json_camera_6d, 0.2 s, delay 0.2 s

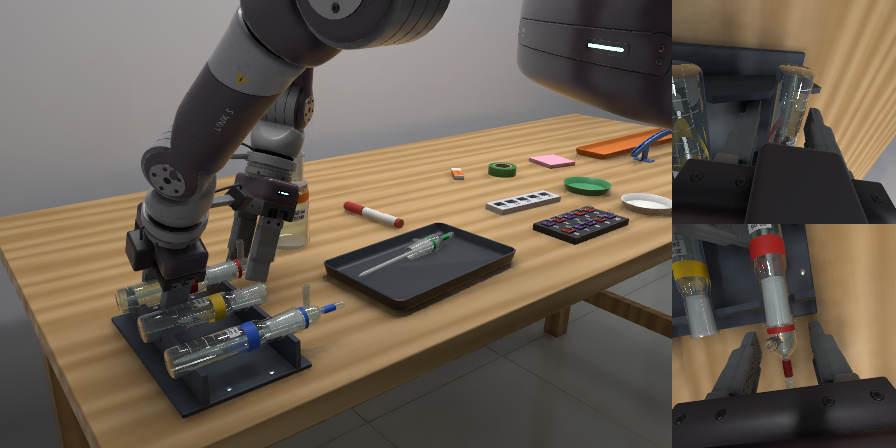R -120 58 808, -23 97 2, -58 -16 80, 51. L -215 85 746, -29 66 69, -50 -72 48, 48. Camera 1183, 0 -93 -36
{"right": {"position": [-0.120, 0.058, 0.808], "rotation": [-0.780, -0.175, -0.600, -0.580, -0.155, 0.800], "gripper": 0.051}, "left": {"position": [-0.215, 0.085, 0.746], "rotation": [-0.816, 0.203, -0.541, -0.498, -0.722, 0.480], "gripper": 0.048}}

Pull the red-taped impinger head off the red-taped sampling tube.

{"right": {"position": [-0.120, 0.058, 0.808], "rotation": [-0.781, -0.175, -0.600, -0.580, -0.156, 0.800], "gripper": 0.051}, "left": {"position": [-0.214, 0.084, 0.746], "rotation": [-0.816, 0.203, -0.541, -0.498, -0.721, 0.481], "gripper": 0.008}}
